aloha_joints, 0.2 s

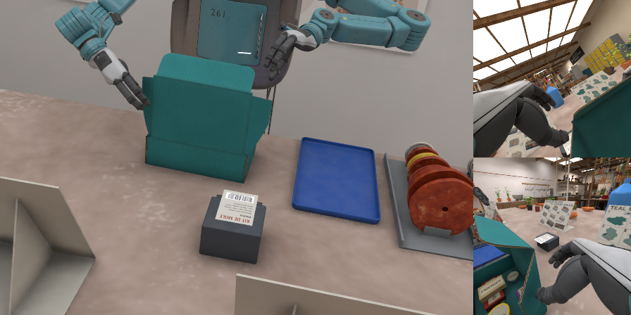R joints 55 27 -25 74 80 -75 6, 589 -144 190, -28 61 -74, 91 42 0, 55, tips 15 12 124, 21 82 125, 5 82 125. L joints 70 62 -71 130 6 -45 88, 543 151 291, 57 -40 -72, -75 11 -65, 55, tips 15 -12 124, 21 -82 126, 4 -81 126. Torso joints 296. Base. Camera 1772 187 747, -87 -6 -50, -14 98 12
[1.224, 1.087, -1.233, 2.275, 0.103, -0.779, 1.529, 0.57, 0.015, -0.012, 0.124, 0.021, -0.082, 0.126, 0.004, -0.081, 0.126, 0.966, 0.471, -0.439, 1.286, 1.398, -1.307, 0.112, 0.57, 0.015, 0.012, 0.124, 0.021, 0.082, 0.125, 0.005, 0.082, 0.125, 0.296, 0.000, 0.000, 0.000]

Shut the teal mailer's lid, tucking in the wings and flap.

[1.362, 1.147, -1.320, 2.142, 0.472, -0.558, 1.344, 0.57, 0.015, -0.012, 0.124, 0.021, -0.082, 0.126, 0.004, -0.082, 0.126, 0.966, 0.471, -0.439, 1.285, 1.398, -1.308, 0.111, 0.57, 0.016, 0.012, 0.124, 0.021, 0.081, 0.125, 0.004, 0.082, 0.125, 0.296, 0.000, 0.000, 0.000]
